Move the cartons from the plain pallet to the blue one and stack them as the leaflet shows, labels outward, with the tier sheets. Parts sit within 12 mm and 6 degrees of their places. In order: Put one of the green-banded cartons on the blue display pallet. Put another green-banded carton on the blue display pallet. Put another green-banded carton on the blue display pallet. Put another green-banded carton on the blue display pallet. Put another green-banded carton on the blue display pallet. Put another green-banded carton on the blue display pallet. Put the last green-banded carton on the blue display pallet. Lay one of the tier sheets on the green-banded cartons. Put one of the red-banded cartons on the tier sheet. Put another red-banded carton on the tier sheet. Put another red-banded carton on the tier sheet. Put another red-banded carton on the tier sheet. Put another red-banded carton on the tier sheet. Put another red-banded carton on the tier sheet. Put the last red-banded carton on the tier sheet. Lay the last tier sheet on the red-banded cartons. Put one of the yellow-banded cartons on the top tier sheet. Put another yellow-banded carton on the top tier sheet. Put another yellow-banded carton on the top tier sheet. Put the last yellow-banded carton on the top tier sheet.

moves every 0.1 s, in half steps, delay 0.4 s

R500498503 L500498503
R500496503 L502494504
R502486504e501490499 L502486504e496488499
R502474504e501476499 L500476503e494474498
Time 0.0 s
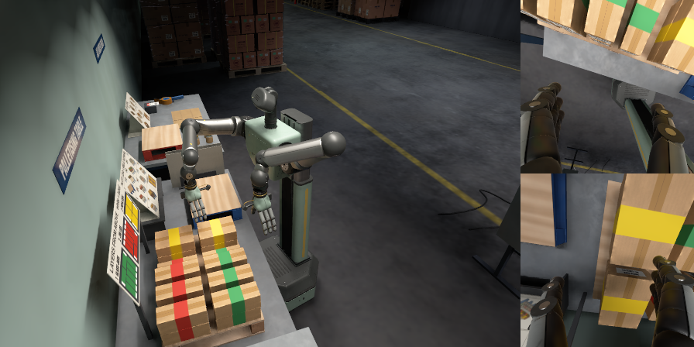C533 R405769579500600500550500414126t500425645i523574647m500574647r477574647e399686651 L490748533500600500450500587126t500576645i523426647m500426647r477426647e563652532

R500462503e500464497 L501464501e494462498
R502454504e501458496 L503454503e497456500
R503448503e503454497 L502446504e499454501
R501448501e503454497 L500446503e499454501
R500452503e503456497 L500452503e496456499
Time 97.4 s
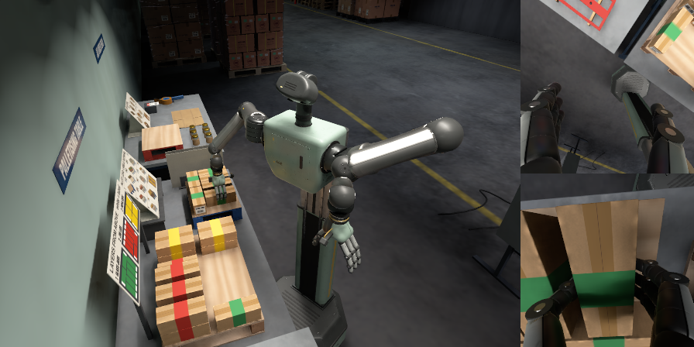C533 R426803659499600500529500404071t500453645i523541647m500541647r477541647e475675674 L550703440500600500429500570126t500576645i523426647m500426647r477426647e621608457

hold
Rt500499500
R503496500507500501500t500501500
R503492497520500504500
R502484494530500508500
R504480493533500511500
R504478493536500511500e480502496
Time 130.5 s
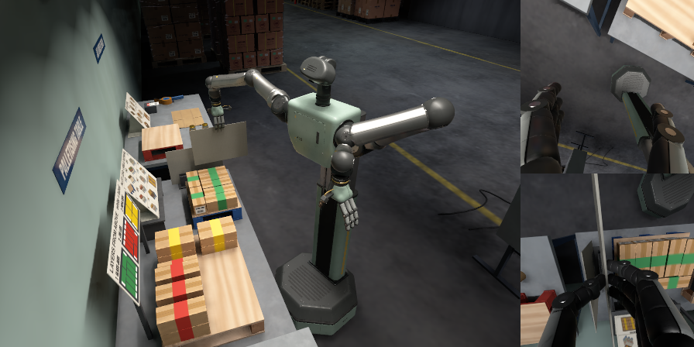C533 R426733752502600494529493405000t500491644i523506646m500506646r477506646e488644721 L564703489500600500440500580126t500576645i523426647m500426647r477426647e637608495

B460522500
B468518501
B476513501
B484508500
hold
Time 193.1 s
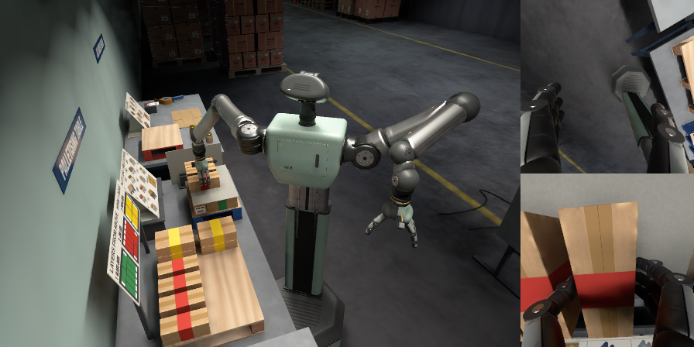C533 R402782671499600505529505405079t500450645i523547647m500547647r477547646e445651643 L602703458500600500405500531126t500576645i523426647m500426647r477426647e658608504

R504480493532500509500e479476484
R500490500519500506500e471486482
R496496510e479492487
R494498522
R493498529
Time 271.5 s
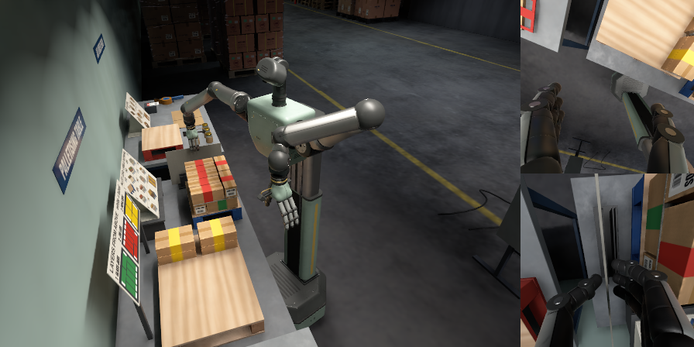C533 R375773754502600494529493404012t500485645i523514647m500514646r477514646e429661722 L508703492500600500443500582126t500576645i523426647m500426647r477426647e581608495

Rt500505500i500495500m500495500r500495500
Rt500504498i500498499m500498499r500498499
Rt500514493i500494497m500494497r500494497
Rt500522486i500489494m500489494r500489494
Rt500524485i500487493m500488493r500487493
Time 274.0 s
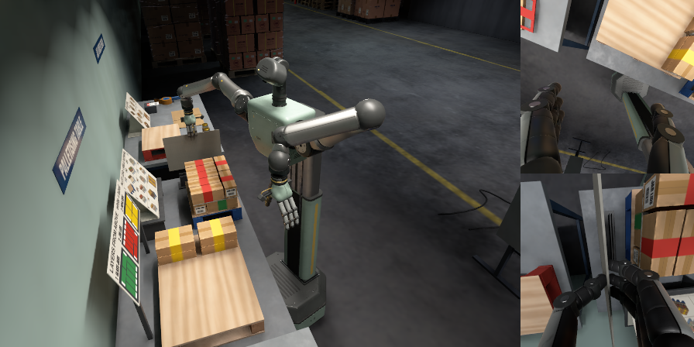C533 R375744754502600494529494404000t500492644i523507646m500507646r477507646e436647726 L508703492500600500443500582126t500576645i523426647m500426647r477426647e581608495

hold
R503498500
hold
B498501500
B492504500
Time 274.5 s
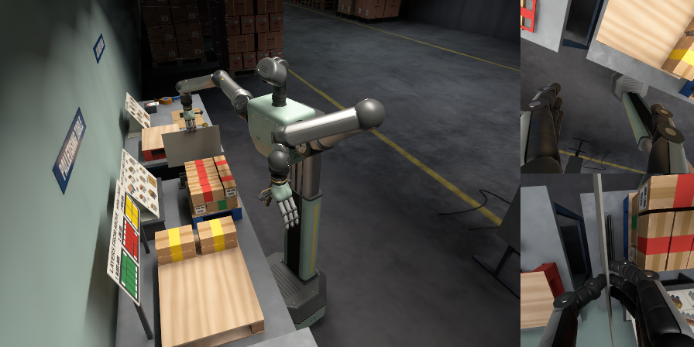C533 R375739754502600494529493404000t500492644i523507646m500507646r477507646e437646726 L508703492500600500443500582126t500576645i523426647m500426647r477426647e581608495

B483509500
B473513500
B465518500
L514498502 B458521500
B451525499
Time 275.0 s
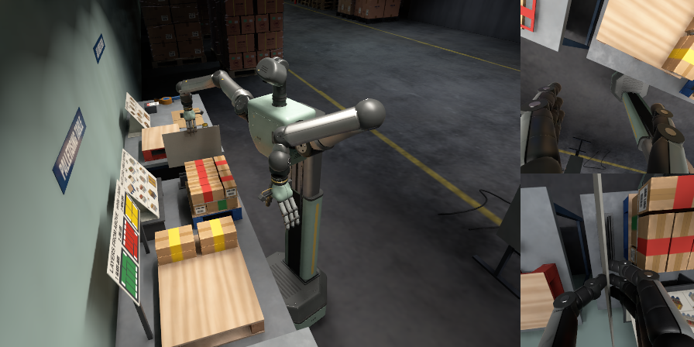C533 R377740755503600494529493404000t500492644i523507646m500507646r477507646e441646726 L510703492500600500443500582126t500576645i523426647m500426647r477426647e585608496

B446527499
B443528500
B440530500
B440531500
B439531500
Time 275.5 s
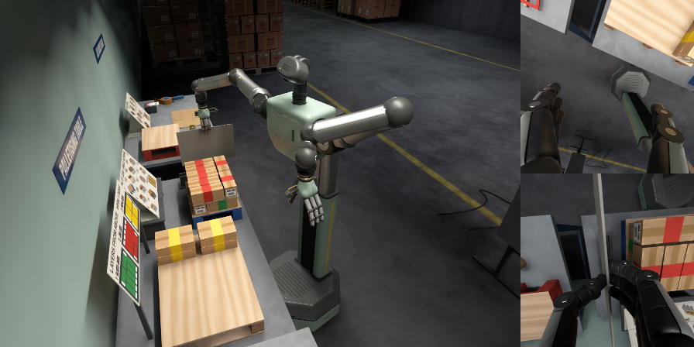C533 R405739759502600494528493404000t500492644i523507646m500507646r477507646e467645730 L538703497500600500443500582126t500576645i523426647m500426647r477426647e611608500

B442529500
B444528499
Rt500522487i500486494 B448526499
B455522500
B461519500
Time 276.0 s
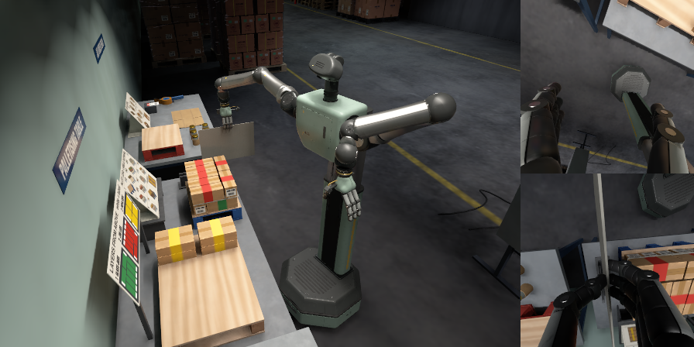C533 R441739764502600494528493404000t500492644i523507646m500507646r477507646e503646735 L574703502500600500443500582126t500576645i523426647m500426647r477426647e646608505

B470515500
B478511500
B486507500
hold
hold
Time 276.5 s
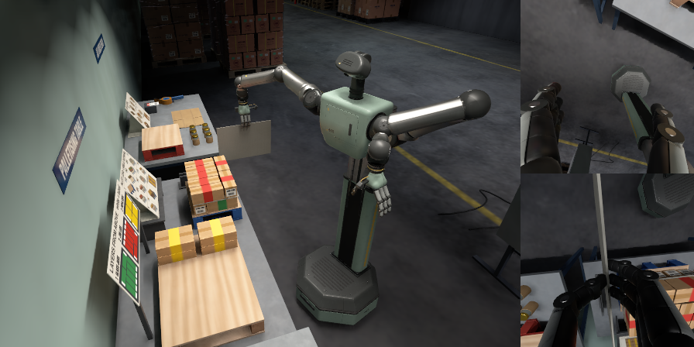C533 R468739769502600494528493404000t500492644i523507646m500507646r477507646e528646740 L600703506499600500443500582126t500576645i523426647m500426647r477426647e672608509

hold
hold
hold
hold
R508470491504492501500e514470499
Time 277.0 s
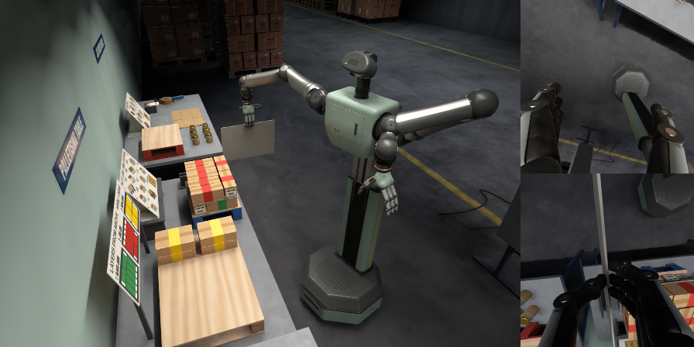C533 R471739769502600494528493404000t500492644i523507646m500507646r477507646e532646740 L603703506500600500443500582126t500576645i523426647m500426647r477426647e676608509

R507444480509486502500e531448501
R511418470512482505500e544428499
R512406465513478506500e546422493
R512398462513476506500e546422487
R512402460512476508500e543420479
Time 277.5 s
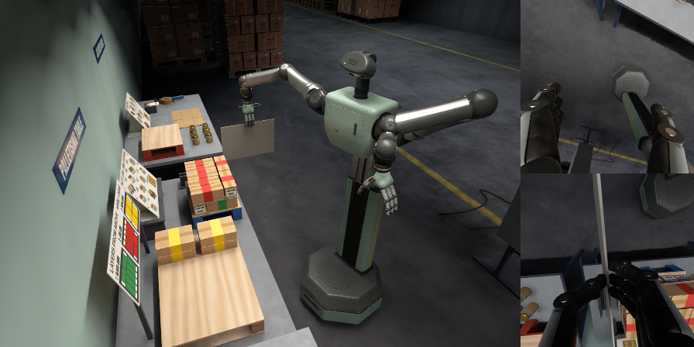C533 R471736768502600496532496405000t500492644i523507646m500507646r477507646e533643740 L603703507500600500443500582126t500576645i523426647m500426647r477426647e676608509

R511430454513474509500e544432480
R511460446515470510500e546458490
R508484440515470510500e546486506
R505500440513470512500e540502512
R504508442514468515500e536504511
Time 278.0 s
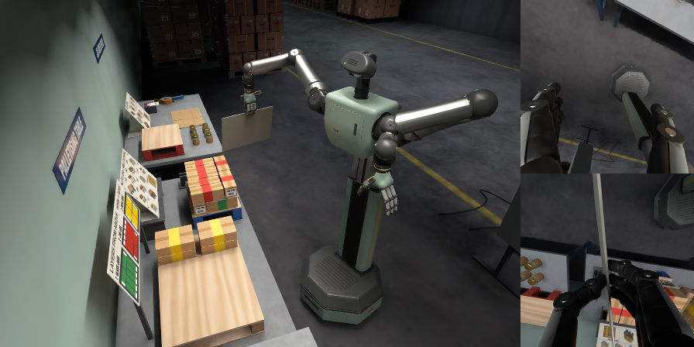C533 R473711759495600508551510414000t500492644i523507646m500507646r477507646e546623738 L603703506500600500443500582126t500576645i523426647m500426647r477426647e676608509

R502512440514468515500
R499512438511468515500
R495512439509470516500
R489514440511470518500
R486516440511468518500
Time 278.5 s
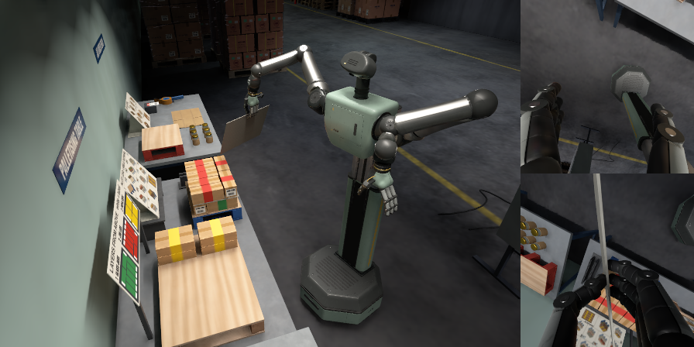C533 R474710743480596519571528435000t500492644i523507646m500507646r477507646e557618738 L602703506500600500443500582126t500576645i523426647m500426647r477426647e675608509

R482516439508468518500
R478518440507470519500
R475520441506470521500
R470520441504468520500
R465520443504468520500
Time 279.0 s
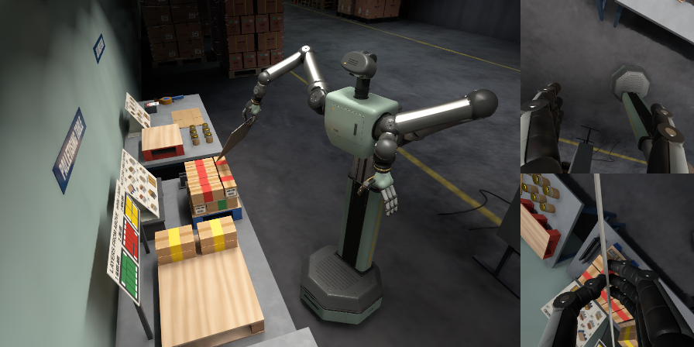C533 R469715724457588519581547464000t500492644i523507646m500507646r477507646e560620740 L603703506500600500443500582126t500576645i523426647m500426647r477426647e675608509

R460522443503468521500e476524506
R456524445501468523500
R450524445500468521500
R444524448498470520500
R439526451497468521500
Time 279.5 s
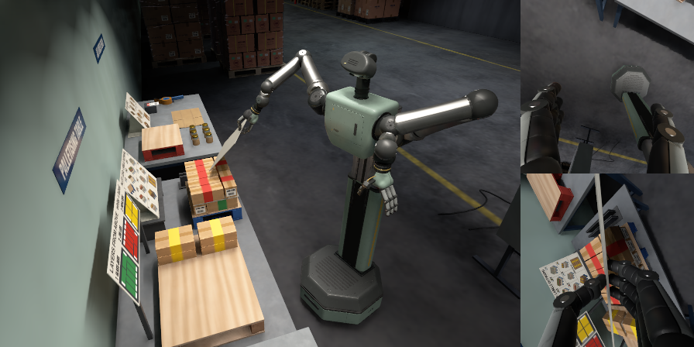C533 R459721708438578508578562490000t500492644i523507646m500507646r477507646e556627742 L603703506500600500443500582126t500576645i523426647m500426647r477426647e675608509

R437524457497470521500
R437520463498472520500
R447516472497478516500
R461512481495484512500
R480504490498490506500
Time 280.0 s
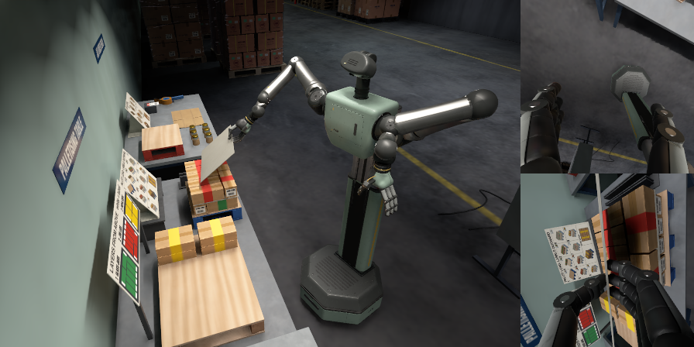C533 R445727695426567489566574509000t500492644i523507646m500507646r477507646e548635744 L603703506500600500443500582126t500576645i523426647m500426647r477426647e675608509

hold
R504496501500500503500
hold
hold
hold
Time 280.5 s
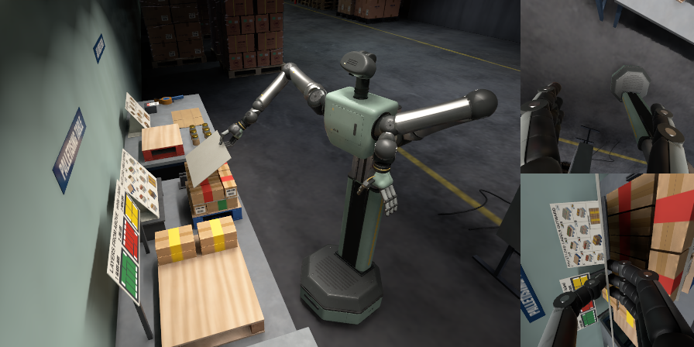C533 R433731689423559476557581517000t500492644i523507646m500507646r477507646e539643743 L602703506500600500443500582126t500576645i523426647m500426647r477426647e676608509

hold
R500498500
Rt500521488i500486493m500487494r500486494
hold
hold
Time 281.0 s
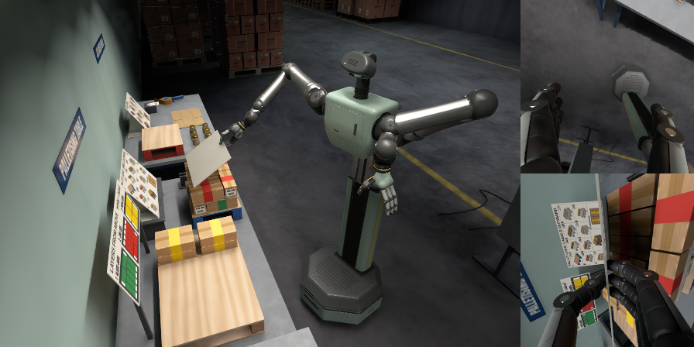C533 R433731689422559476556581517000t500492644i523507646m500507646r477507646e539643743 L603703506500600500443500582126t500576645i523426647m500426647r477426647e676608509

R504526501
R507554507500502500500
R519566509
R532570512
R538572512
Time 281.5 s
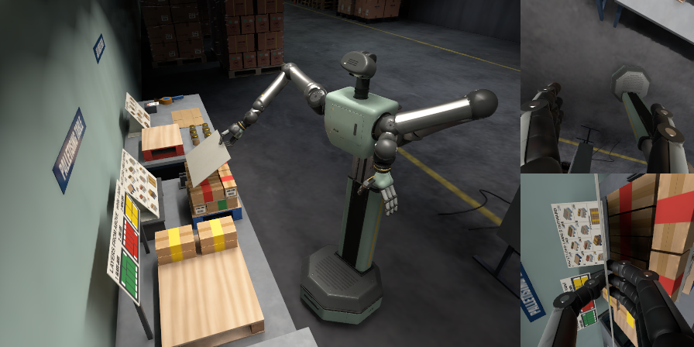C533 R433733689422558476556581517000t500492644i523506646m500507646r477507646e538644743 L603703506500600500443500582126t500576645i523426647m500426647r477426647e676608509

R536570511
R533574508
R526576507
R520580504
R516576503
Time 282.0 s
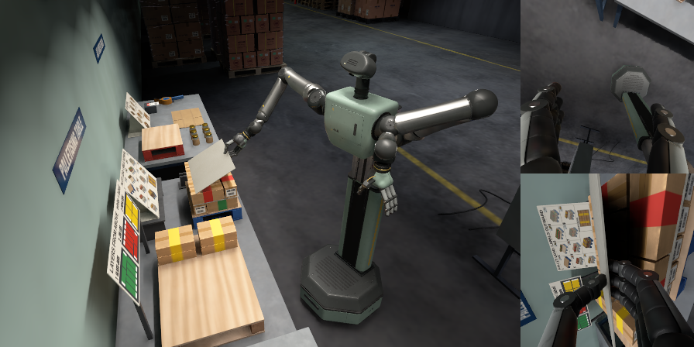C533 R440752692422559477556581517000t500492644i523507646m500507646r477507646e532650741 L603703506500600500443500582126t500576645i523426647m500426647r477426647e676608509

R511564502501500499500t500520489m500486493r500485492
R509546502
R506524500
Rt500519490i500484491m500484492r500483491
R503498500
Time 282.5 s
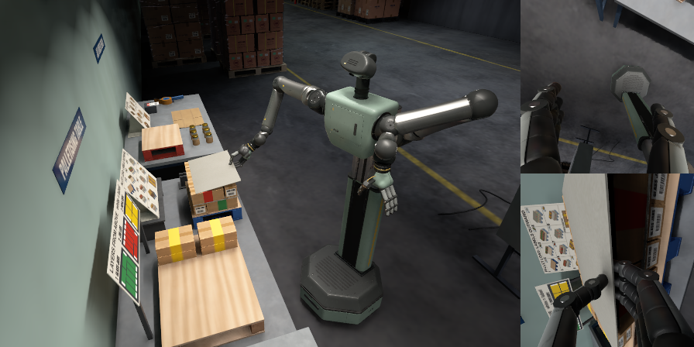C533 R444773693422559477556581517000t500493643i523508647m500508647r477508647e523663736 L602703506500600500443500582126t500576645i523426647m500426647r477426647e676608509

hold
Rt500514493i500487494m500488494r500487494
Rt500505498i500495498m500496498r500495498
Rt500499500i500501500m500501500r500501500
hold
Rt500499500
Rt500499500i500500499m500500499r500500499
Rt500496500i500502499m500502499r500502499
Rt500491501i500507499m500507499r500507499
Rt500486502i500509499m500509499r500510499
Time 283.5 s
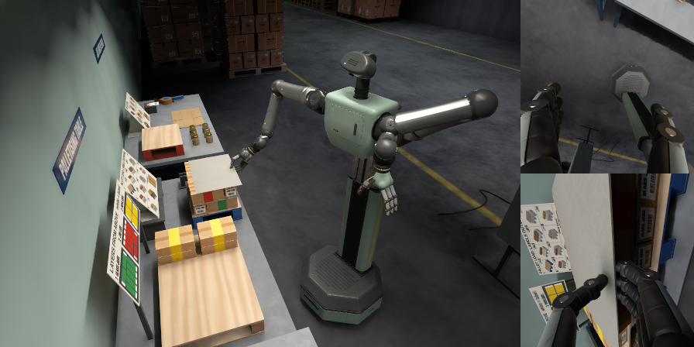C533 R445776693423559477557581517001t500492643i523511647m500511647r477511648e522665735 L603703506500600500443500582126t500576645i523426647m500426647r477426647e676608509

Ri500507500m500507500r500507500
Rt500494501i500503500m500503500r500503500
Rt500499500
Rt500501500m500499500r500499500
hold
hold
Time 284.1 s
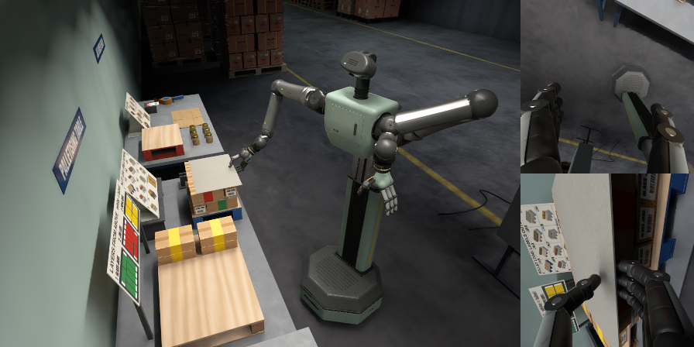C533 R445776693423559477557581517021t500480645i523519646m500518646r477519647e522665735 L603703506500600500443500582126t500576645i523426647m500426647r477426647e676608509

R536494508
R568492517
R572496518
R560506516
R536522508
R511532502
R486526495
R470512489
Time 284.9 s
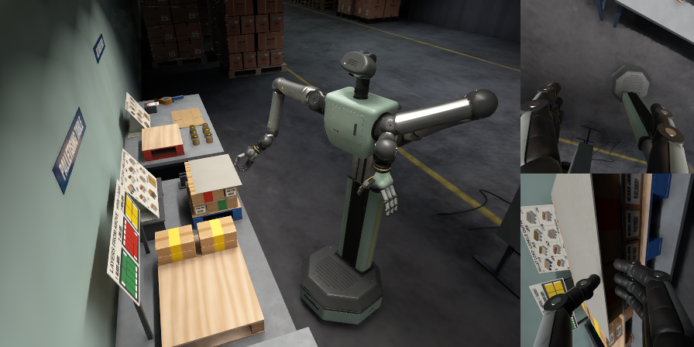C533 R457776696423559477557581517020t500481645i523519646m500518646r477518647e524663737 L603703506500600500443500582126t500576645i523426647m500426647r477426647e676608509

R462502488
R462498488
R467496489
R474496493
R483498495
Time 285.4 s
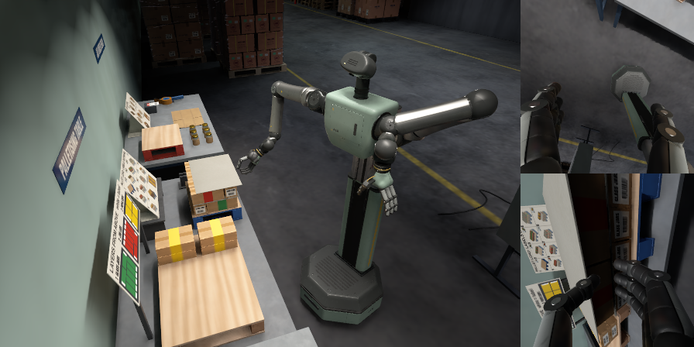C533 R455782695423559477556581517020t500481645i523519646m500518646r477518647e521668735 L602703506500600500443500582126t500576645i523426647m500426647r477426647e676608509

R490500496
R497498497
hold
hold
hold
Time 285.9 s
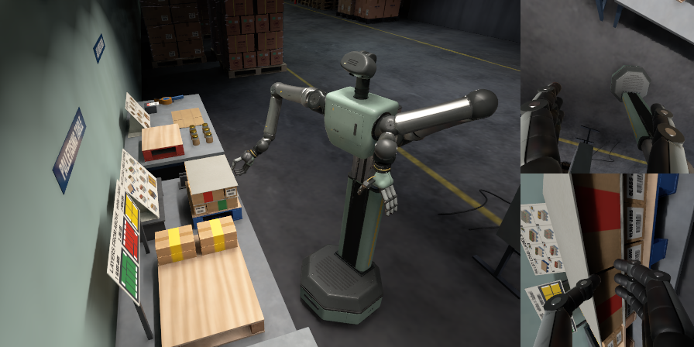C533 R448782693423559477557581517019t500481645i523519646m500518646r477518647e520669734 L603703506500600500443500582126t500576645i523426647m500426647r477426647e676608509

R514470505t500497500i500502500m500502500r500502500
R526440504500504500500t500494500i500505500m500506500r500506500
R524424494501516493500t500491500i500509500m500509500r500509500e536436529
R516426476503528484500t500489500i500511500m500511500r500511500
R509446465502536480500t500488500i500512500m500512500r500512500
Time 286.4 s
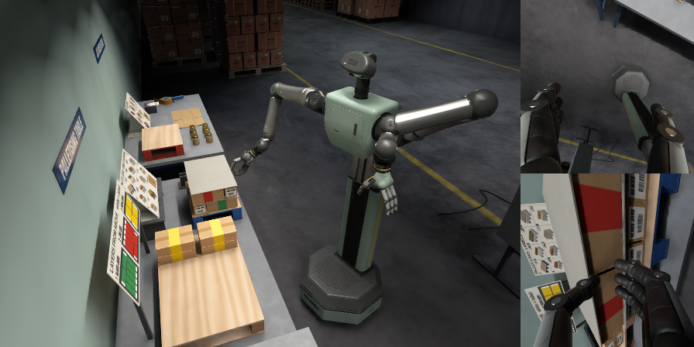C533 R448780693423559477557581517020t500480645i523519646m500518646r477518647e521667735 L602703506500600500443500582126t500576645i523426647m500426647r477426647e676608509

R508474464503538479500t500487500i500512500m500512500r500512500
R504488466502538480500t500487500i500512500m500512500r500512500
R502490470499536480500t500487500i500512500m500512500r500512500
R503490473499534480500t500487500i500512500m500513500r500512500
R503488473499536480500t500486500i500512500m500513500r500512500
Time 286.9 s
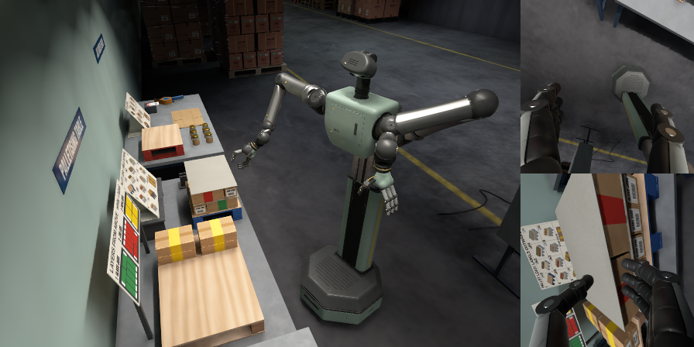C533 R452765688428569497569572502047t500467645i523533647m500532646r477533647e527657739 L603703506500600500443500582126t500576645i523426647m500426647r477426647e675608509

R502488470496540480500t500486500i500512500m500513500r500512500
R502488464494544479500t500486500i500512500m500512500r500513500
R501490469496540480500t500486500i500512500m500512500r500513500
R503490473493534483500t500488500i500512500m500512500r500512500
R504492477492532485500t500488500i500512500m500511500r500512500
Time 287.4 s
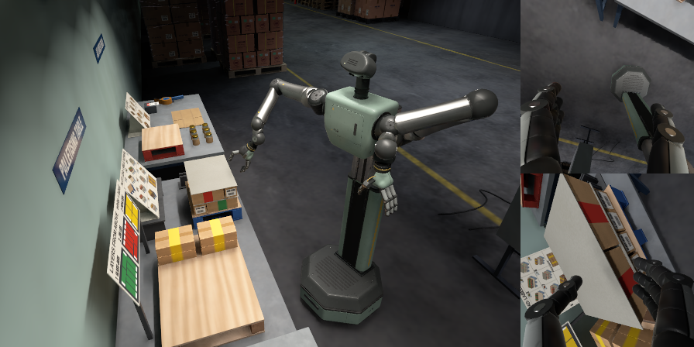C533 R453763680444581516577559476083t500449645i523550647m500550647r477550647e516666731 L603703506500600500443500582126t500576645i523426647m500426647r477426647e676608509

R504492477494532486500t500488500m500512500r500511499e460504454
R504494474494530486500i500510500m500509500r500508500e459486450
R501492474491530486500r500505500e465472455
R503494476489532488500t500496500i500504500e471472461
R504498471485538487500r500501500e475478465
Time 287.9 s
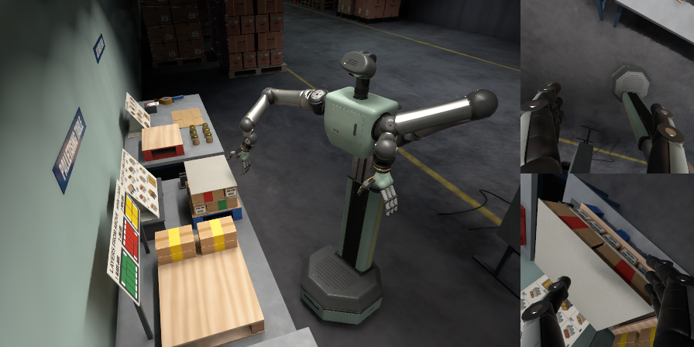C533 R454761673464590525573544448119t500432645i523568647m500568647r477569647e504672718 L603703506500600500443500582126t500576645i523426647m500426647r477426647e676608509

R505504464482546484500e474474460
R505510461478552483500e478476464
R503514460475552486500e483482474
R505522464477550490500e492500485
R505528464477546493500e495512493
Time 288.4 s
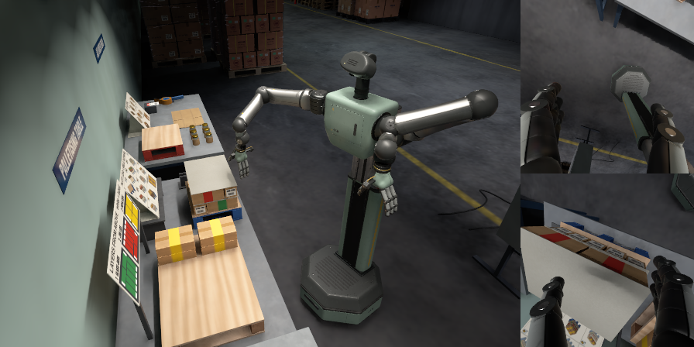C533 R455761665484596523555528421126t500424645i523574647m500574647r477574647e497665708 L603703506500600500443500582126t500576645i523426647m500426647r477426647e676608509

R505530473478538494500e501514501
R504524480483530498500
R503512487489518501500
R504504496
hold
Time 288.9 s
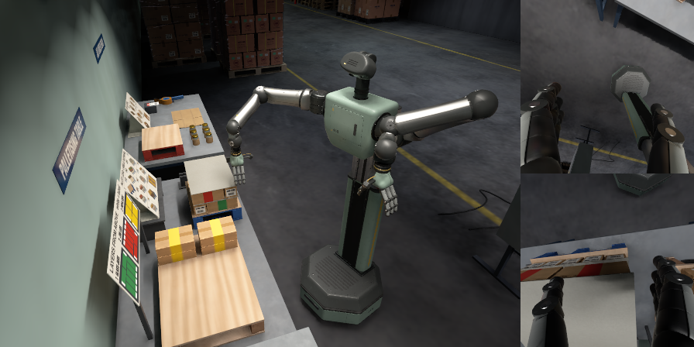C533 R456767655499600507519507402126t500424645i523574647m500574647r477574647e495664704 L603703506500600500443500582126t500576645i523426647m500426647r477426647e676608510

hold
R501496501 L503496500
R501486501e497486495 L501486501e496486499
R503468500e497470495 L501470501e496470499
R503454500500500500500e497460495 L504456501e497458500
R501448501e498456496 L504450501e499454501
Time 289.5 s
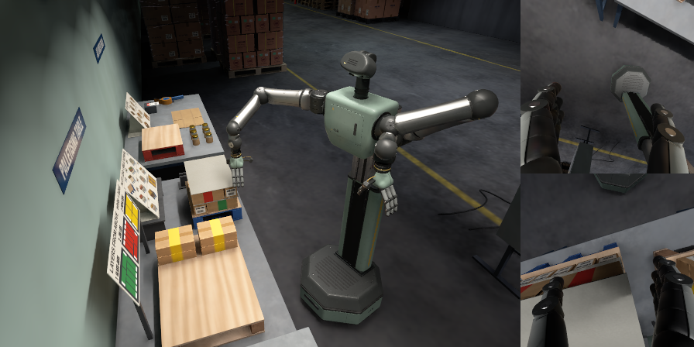C533 R456769653500600500508500400126t500424645i523574647m500574647r477574647e496665706 L603703506500600500443500582126t500576645i523426647m500426647r477426647e676608509

R501448501e498456496 L504450501e496452502
R501458501e497458495 L503458500e494456498
R501474501e495468493 L501474501e493468493
hold
hold
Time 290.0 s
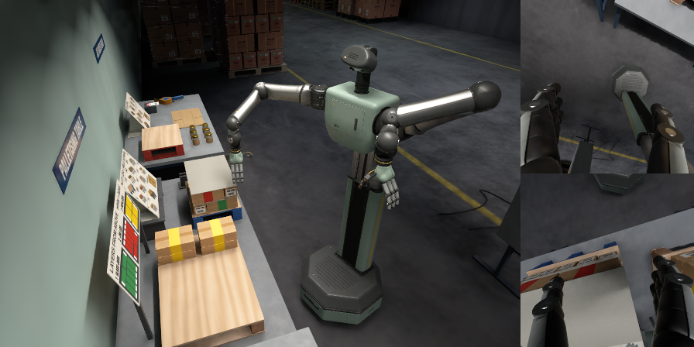C533 R456760653500600500508500400126t500424645i523574647m500574647r477574647e496657706 L603694506500600500443500582126t500576645i523426647m500426647r477426647e676600510

L503498500
R503496500
hold
B501500500
B506500502
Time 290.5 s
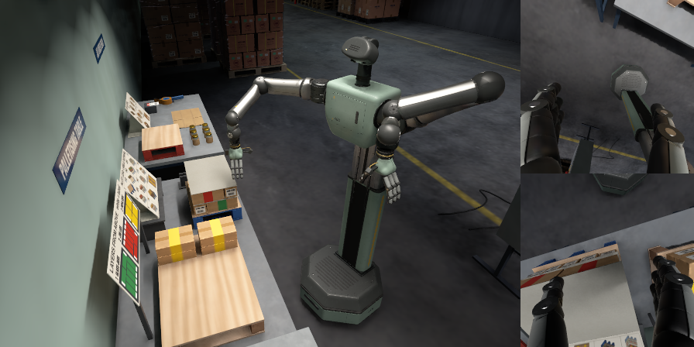C533 R456755653501600500508500400126t500424645i523574647m500574647r477574647e496651705 L602689506500600500443500582126t500576645i523426647m500426647r477426647e676593509

B513500504
B520500506
B528500509
B535500511
B540500512
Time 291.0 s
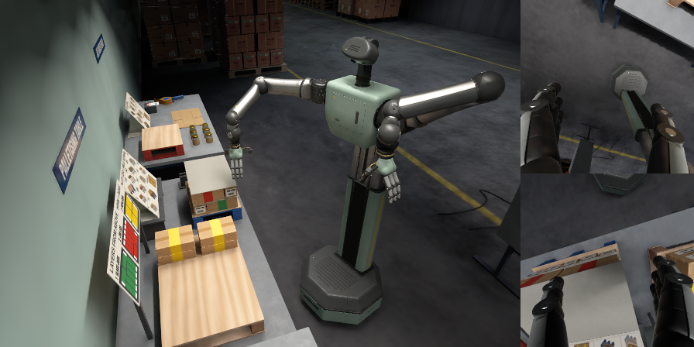C533 R455754652500600500508500400126t500424645i523574647m500574647r477574647e493651703 L602688506500600500443500582126t500576645i523426647m500426647r477426647e674593508

B545500514
B549500516
B552500517
B556501518
B557501518
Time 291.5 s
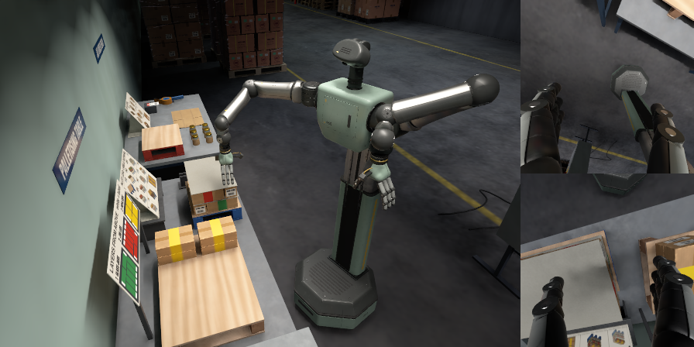C533 R439755635500600500512500401126t500424645i523574647m500574647r477574647e474651686 L592689494500600500440500580126t500576645i523426647m500426647r477426647e663593499

B557501518
B556500518
B555500518
B553500517
R503498503 B549501515
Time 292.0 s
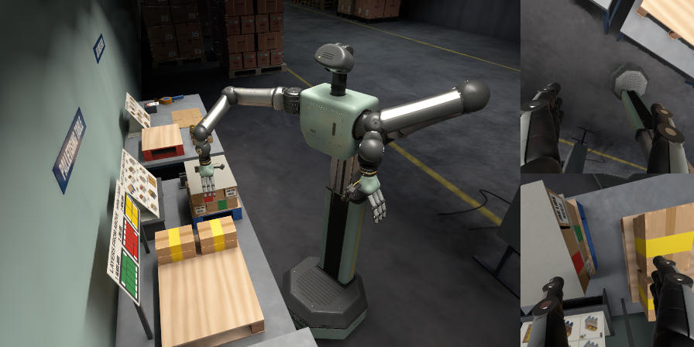C533 R415755605500600500518500402126t500424645i523574647m500574647r477574647e446651658 L577689475500600500435500576126t500576645i523426647m500426647r477426647e648593485

B544501514
B539500512
B533500510
B527500509
B519500507
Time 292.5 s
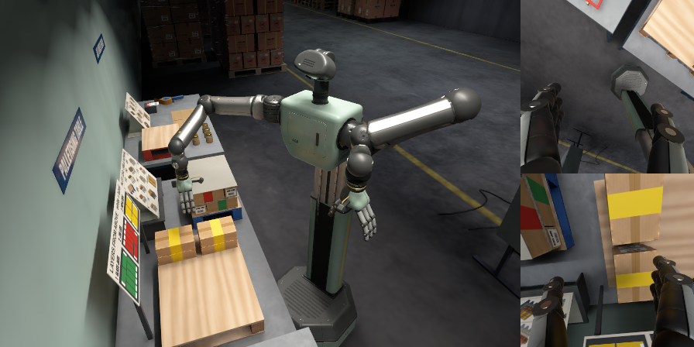C533 R396755578500600500524500403126t500424645i523574647m500574647r477574647e426651636 L564688457500600500430500572126t500576645i523426647m500426647r477426647e637593473

B512500504
B505500501
hold
hold
hold
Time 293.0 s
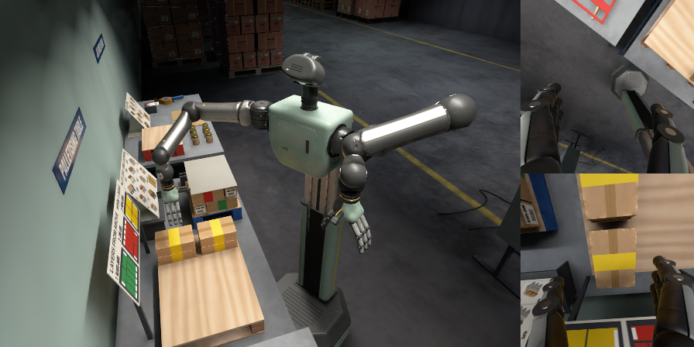C533 R384755559500600500528500404126t500424645i523574647m500574647r477574647e412651618 L557689445500600500428500569126t500576645i523426647m500426647r477426647e629593463

hold
hold
Rt500499499i500502499m500502499r500502499
Rt500491494i500509495m500509495r500509495
Rt500482488i500519489m500519489r500519489
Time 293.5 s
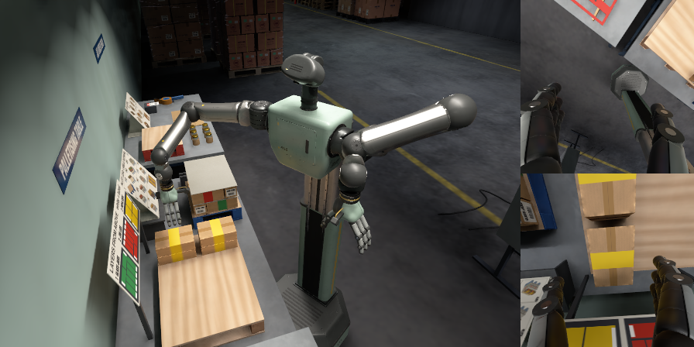C533 R384754559500600500528500404126t500424645i523574647m500574647r477574647e412651618 L557688445500600500428500569126t500576645i523426647m500426647r477426647e628593463

Rt500476482i500523485m500523485r500523485
Rt500479483i500521485m500521485r500521485
hold
hold
Ri500503498m500503498r500503498
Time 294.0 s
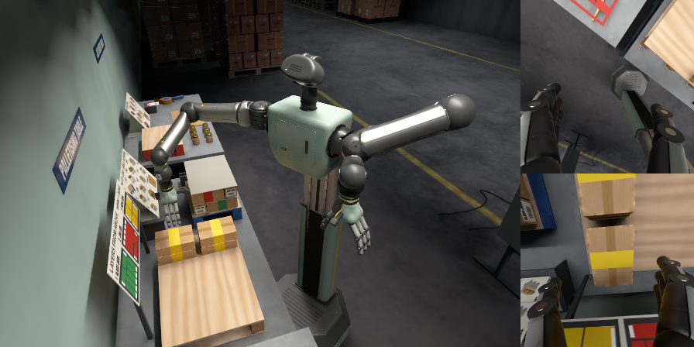C533 R383755558500600500528500404126t500415639i523585641m500585641r477585641e412651618 L557688445500600500428500569126t500576645i523426647m500426647r477426647e628593463

hold
R501500501t500503504i500495503m500495503r500495503
R500502497t500507507i500490506m500490506r500490506
R498506496t500511509i500487508m500487508r500487508
R497508495t500513510i500488508m500488508r500488508
